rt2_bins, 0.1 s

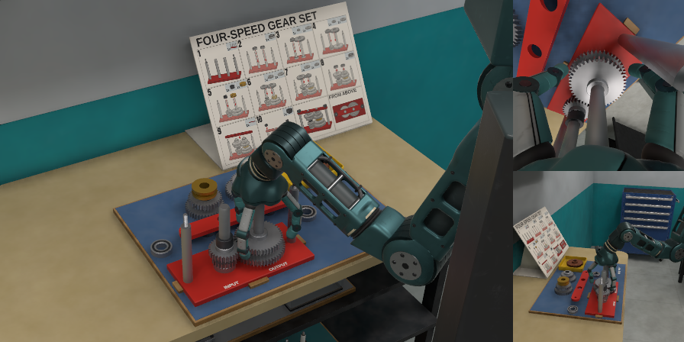R 322 334 74, 0 0 -100, -81 -59 0, 101, tips 0 -59 152, 51 29 152, -51 29 152. Base. Camera -778 336 989, 82 0 -58, 2 -100 2

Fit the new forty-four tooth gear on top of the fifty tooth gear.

0 128 128 141 128 128 128 80 128 128 128 128 128 128 128 128 128 128 128 128
